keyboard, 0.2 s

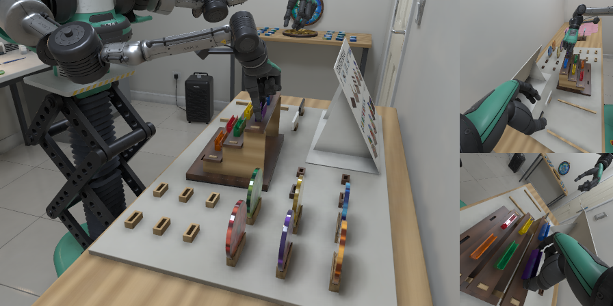R 78 318 847, 20 98 -5, 24 0 97, 46, tips 14 2 125, 15 81 125, 6 45 63, -10 43 56, -22 42 51. L 205 186 1289, -34 92 -17, -45 0 89, 40, tips 15 -19 125, 23 -74 125, 6 -74 125, -10 -40 66, -22 -39 59. Base. Camera 501, 0 46 89, 100 -1 0

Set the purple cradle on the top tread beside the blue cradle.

R> r2 x14 thumb 0 -17 0 index -2 16 2
